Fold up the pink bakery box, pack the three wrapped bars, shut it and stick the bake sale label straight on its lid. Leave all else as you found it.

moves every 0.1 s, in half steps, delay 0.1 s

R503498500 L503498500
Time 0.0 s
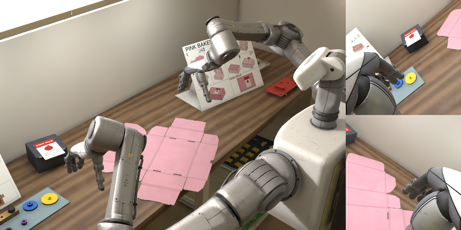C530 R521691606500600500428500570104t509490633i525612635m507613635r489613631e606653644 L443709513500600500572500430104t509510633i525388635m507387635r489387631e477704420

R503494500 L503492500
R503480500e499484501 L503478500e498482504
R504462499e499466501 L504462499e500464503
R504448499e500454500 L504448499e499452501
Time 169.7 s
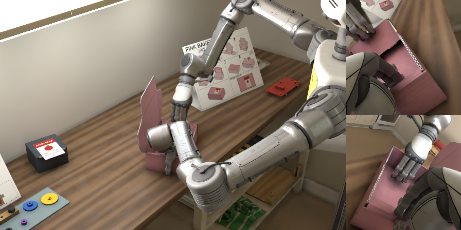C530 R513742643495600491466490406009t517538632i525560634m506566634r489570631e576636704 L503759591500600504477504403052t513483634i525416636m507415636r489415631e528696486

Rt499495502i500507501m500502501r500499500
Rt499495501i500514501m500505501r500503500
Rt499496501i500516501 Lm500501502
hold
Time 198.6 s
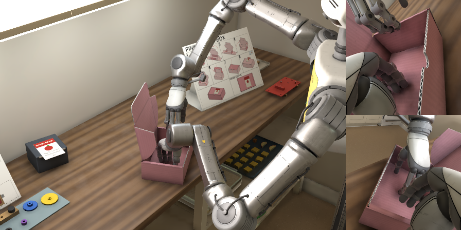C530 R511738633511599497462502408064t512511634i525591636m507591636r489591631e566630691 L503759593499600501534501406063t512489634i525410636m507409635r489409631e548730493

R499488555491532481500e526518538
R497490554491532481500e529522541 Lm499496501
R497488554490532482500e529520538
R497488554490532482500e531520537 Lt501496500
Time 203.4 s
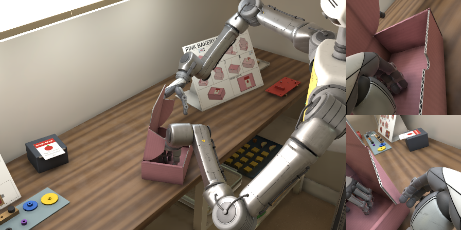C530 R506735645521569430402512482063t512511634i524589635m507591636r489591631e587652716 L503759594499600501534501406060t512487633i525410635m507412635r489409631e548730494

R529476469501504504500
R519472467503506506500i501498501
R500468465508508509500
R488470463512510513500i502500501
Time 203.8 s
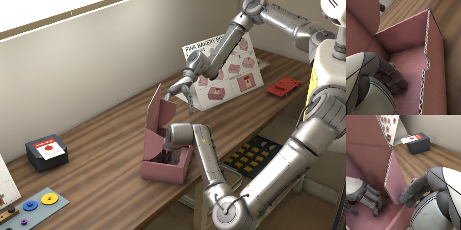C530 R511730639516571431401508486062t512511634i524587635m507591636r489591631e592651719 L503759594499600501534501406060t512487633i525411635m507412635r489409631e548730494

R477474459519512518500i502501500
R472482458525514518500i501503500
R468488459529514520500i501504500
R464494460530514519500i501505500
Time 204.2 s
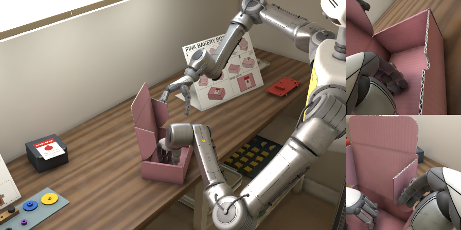C530 R506725632500581442400497496062t512511634i525586635m507591636r489591631e590650718 L503759594499600501534501406060t512487633i525410635m507412635r489409631e548730494

R459500467533514516500i501505500
R455504471535512515500i500506500
R453510475535510515500e434480441
R454514479535510515500i500505500e435486437
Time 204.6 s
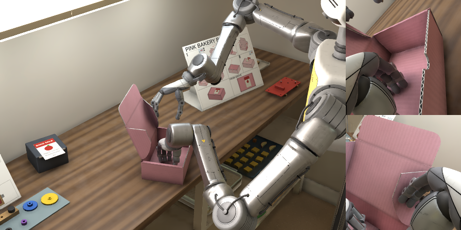C530 R497726626486592463401486503063t512511634i525589635m507591636r489591631e579647710 L503759594499600501534501406060t513487633i525410635m507411635r489409631e548730494

R458516484533508513500i500504500e443492443
R464518487529506511500m500501500e449498444
R469520493524504508500
R475520496518502505500i500502500
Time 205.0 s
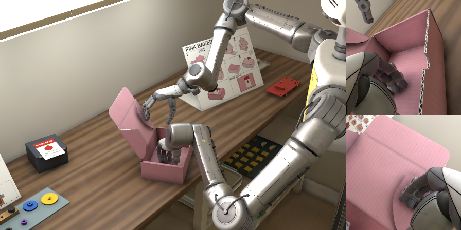C530 R489729624476596484403476504064t512511634i525592635m507590635r489591631e568645698 L503759594499600501534501406060t513487633i525410635m507411635r489409631e548730494

R485512498i500501500
R497504500501500499500
R522488507486494494500
R543474512475486487500
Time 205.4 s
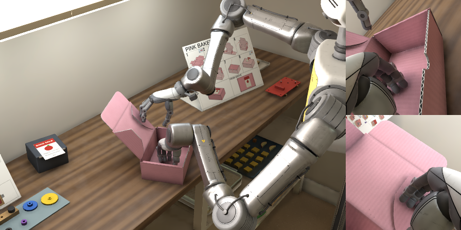C530 R487731624475596488403475503064t512511634i525592635m507591635r489591631e564645694 L503759594499600501534501406060t513487633i525410635m507411635r489409631e548730494

R547476517475486487500i500499500
R540484518479488489500
R536490516482488492500e541498536
R533492516482488492500e541500536
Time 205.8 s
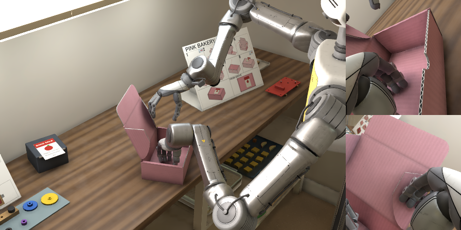C530 R496726627484594471402482498064t512511634i525591635m507590635r489591631e574644705 L503759594499600501534501406060t513487633i525410635m507411635r489409631e548730494

R530494519483486491500
R527496524486486491500
R524500527486486491500
R524500530488484489500
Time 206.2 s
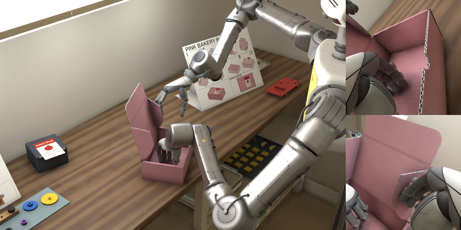C530 R503725631493591460401488490064t512511634i525591635m507591635r489591631e583644712 L503759594499600501534501406060t513487633i525410635m507411635r489409631e548730494

R523500544493476490500
R523496555498470491500
R515496540500478494500
hold
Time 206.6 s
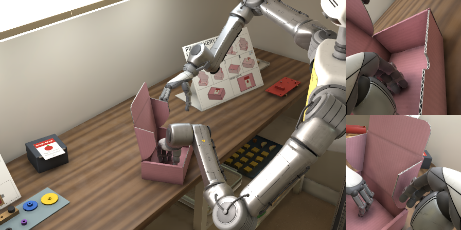C530 R508725640506590456404493473064t512511634i525591635m507591635r489591631e589640716 L503759594499600501534501406060t513487633i525410635m507411635r489409631e548730494

R500500500
hold
hold
hold
R506500503 L505486493
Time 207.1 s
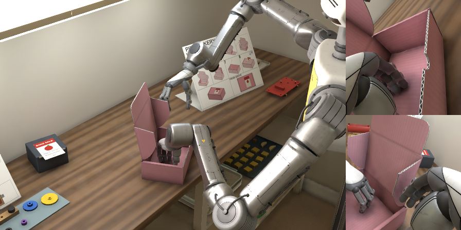C530 R509725641507590456404494471064t512511634i525591635m507591635r489591631e590638716 L503759594499600501534501406060t513487633i525410635m507412635r489409631e548730494

R512498508 L507446493
R517496509 L509404495t500502500i500499500
R521494511 L511388488500498500500
R522496512 L511406455500494500500
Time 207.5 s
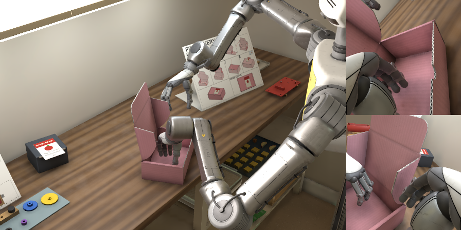C530 R510725643507590456404494471064t512511634i525591635m507591635r489591631e592637717 L503749593500600500534500406062t512488634i525410635m506409636r489409631e545726493

R519496512 L510432421500490500500
R517498509 L507460397500488500500
R515498508 L503478384500488497500e540484410
R515498511 L499490380500490497500
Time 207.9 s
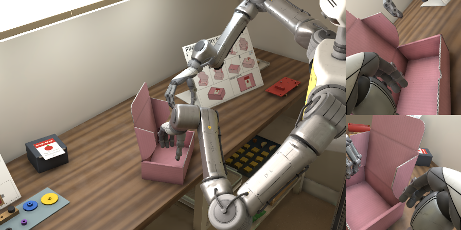C530 R514724645507590456404494471064t512511634i525591635m507591635r489591631e596637719 L505734579499600500540501408063t512489633i525409635m506409636r489409631e545720481

R515498511 L494492379499492499500
R514496509 L489492383
R514498509 L488492385499496499500
R512498508 L488492395
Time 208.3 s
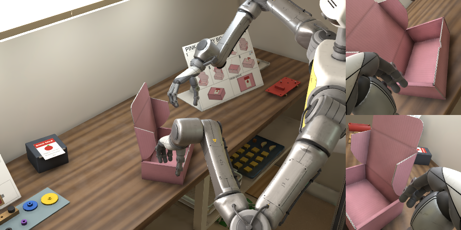C530 R517724648507590456404494471064t512511634i525591635m507591635r489591631e599636720 L504732554500600501545501411063t512489633i525409635m506409636r489409631e556714461

R512498508 L489494407
R511498509 L491496427499498501500e534478464
R510500508 L494496443
R507500505 L499498469
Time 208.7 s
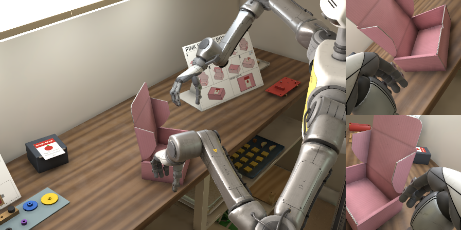C530 R519724649507590456404494471064t512511634i525591635m507591635r489591631e601636721 L501731534500600501547501412064t512489633i525409635m506409636r489409631e567706448

hold
hold
L501498501
hold
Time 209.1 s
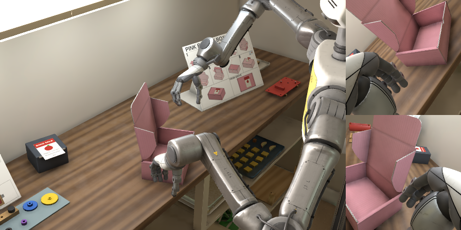C530 R519724650507590456404494471064t512511634i525591635m507591635r489591631e602636722 L501731530500600500547500412064t512489633i525409635m506409636r489409631e569705446

R503498500
R504498502 L504498499
R504496502
hold
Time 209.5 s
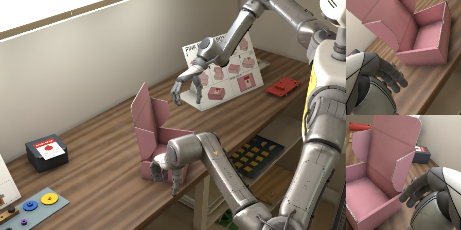C530 R520724650507590456404494471064t512511634i525591635m507591635r489591631e602636722 L501731530500600500547500412064t512489633i525409635m506409636r489409631e569705446

R503498500
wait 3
R497496497500500503500
R489490494500502506500
R479484489500506508500
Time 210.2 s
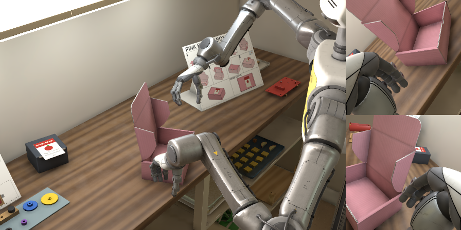C530 R519723650507590456404493471064t512511634i525591635m507591635r489591631e602636722 L501731530500600500547500412064t512489633i525409635m506409636r489409631e569705446

R472476484501508513500
R467470484501508516500
R462464488500510518500e500536508
R462460491503514519500e505544512
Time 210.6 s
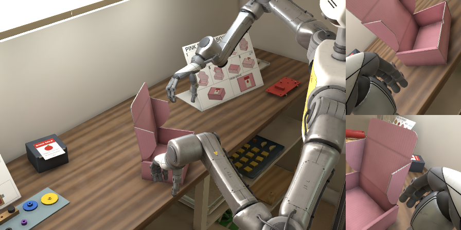C530 R513719647498590457404486476064t512511634i525591635m507591635r489591631e602639722 L501731530500600500547500412064t512489633i525409635m506409636r489409631e569705446

R465456497505516517500e508548512
R470454503506518516500e505550509
R475452511508518512500e511550512
R486452521510518508500e511552509
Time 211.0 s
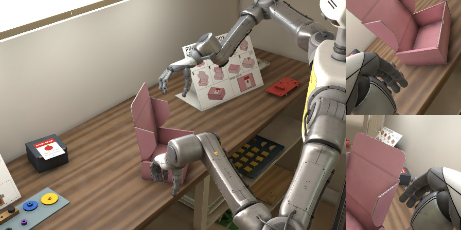C530 R504710646482590460404475485064t512511634i525591635m507591635r489591631e603647724 L501731530500600500547500412064t512489633i525409635m506409636r489409631e569705446

R499458528511518503500e518552514
R511460536514516501500e519550509
R525466542516514497500e523550511
R537470547517512492500e526550508
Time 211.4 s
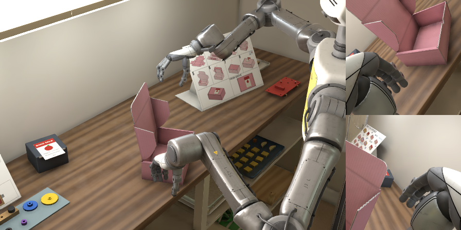C530 R502701653475592471404473495064t512511634i525591635m507591635r489591631e607657727 L501731530500600500547500412064t512489633i525409635m506409636r489409631e569704446

R547472549519508488500e525544507
R558480550519504485500e527542506
R565484549519500483500e529538506
R571482549518498481500e532532506
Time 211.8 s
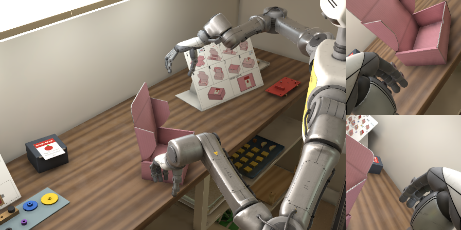C530 R512696664481597484402481499064t512511634i525591635m507591635r489591631e614667729 L501731530500600500547500412064t512489633i525409635m506409636r489409631e569705446

R574486546518496481500e531528504
R571490543518494481500e528528504
R566492537516494482500e520524501
R561492531514494485500e520520501
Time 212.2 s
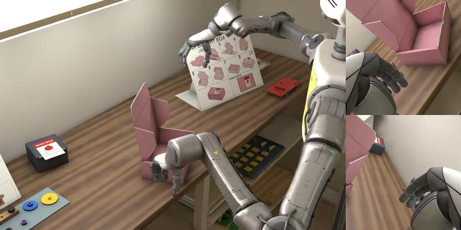C530 R527694674494600497400494494064t512511634i525591635m507591635r489591631e622673730 L501731530500600500547500412064t512489633i525409635m506409636r489409631e569705446

R552492525512494486500e513514499
R540494520510494491500e511510501
R528494513507496493500e501506499
R517496507e499504499
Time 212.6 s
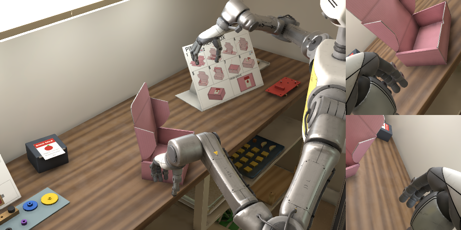C530 R539692681503600505401503490064t512511634i525591635m507591635r489591631e627676731 L501731530500600500547500412064t512489633i525409635m506409636r489409631e569705446

hold
R503498500501500499500
hold
hold
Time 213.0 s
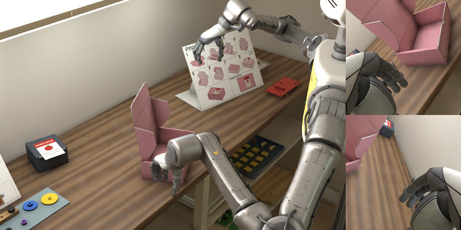C530 R541692682505600507401505489064t512511634i525591635m507591635r489591631e628677731 L501731530500600500547500412064t512489633i525409635m506409636r489409631e569705446

B500499501
B497493504
B493481510
B489468516
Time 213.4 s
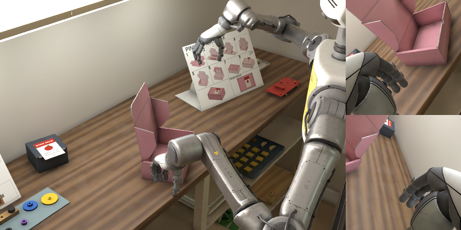C530 R540692682505600508401506489064t512511634i525591635m507591635r489591631e628676732 L501731530500600500547500412064t512489633i525409635m506409636r489409631e570705447

B485457522
B482449526
B481443530
B480440532
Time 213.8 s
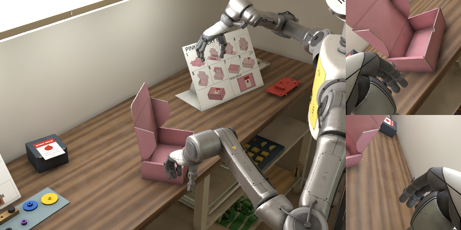C530 R545692690504600508402506483064t512511634i525591635m507591635r489591631e629676745 L515731537500600500553500415064t512489633i525409635m506409636r489409631e588705457

B480440532
B481442530
L503498500 B483448527
B485456523
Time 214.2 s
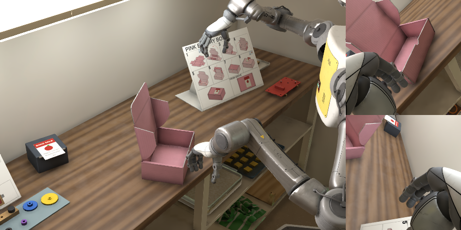C530 R549692703503600508404505474064t512511634i525591635m507591635r489591631e626676765 L533731547500600500560500420064t512489633i525409635m506409636r489409631e613705474

B488468517
B493480511
hold
hold
